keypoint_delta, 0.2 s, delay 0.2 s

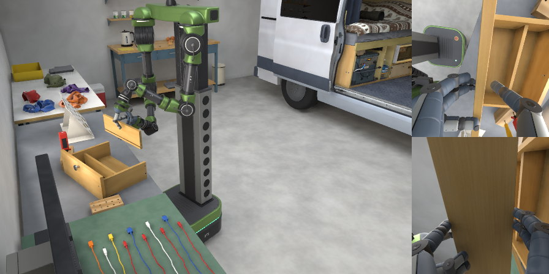R -519 798 1798, -69 -2 -72, -1 100 -1, 103, tips 0 -58 145, 12 61 146, -12 61 146. L -480 757 1748, -1 100 -1, -69 -2 -73, 35, tips 0 27 145, 12 -26 146, -12 -26 146. Base. Camera 1045, 0 43 90, 100 1 0

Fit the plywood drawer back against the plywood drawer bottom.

R500499500500515500500486500t500554491i500453496m500454496 L500540500496499497502499504t500501500i500500500m500500500 B500500500
